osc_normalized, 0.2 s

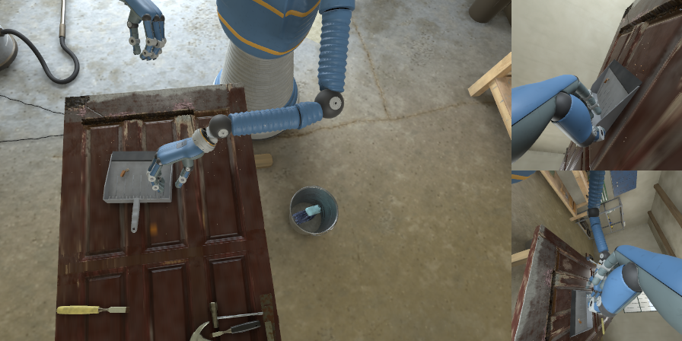R 623 -112 1095, 60 26 -76, -19 97 18, 40, tips 27 42 198, 37 107 200, 8 108 200, -22 109 194. L 910 216 874, 59 21 -78, -58 78 -23, 38, tips 26 -43 198, 37 -107 200, 7 -107 199, -22 -108 194. Camera 1079 650 2160, -30 -15 -94, -60 80 6

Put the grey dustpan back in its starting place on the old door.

[0.000, 0.000, 0.000, 0.000, 0.000, 0.000, 0.48, 0.000, 0.000, 0.000, 0.000, 0.000, 0.000, 0.000, 0.000, 0.000, 0.000, 0.000, 0.000, -0.056, 0.005, 0.191, 0.000, 0.000, 0.000, 0.48, 0.000, 0.000, 0.000, 0.000, 0.000, 0.000, 0.000, 0.000, 0.000, 0.000, 0.000, 0.000]
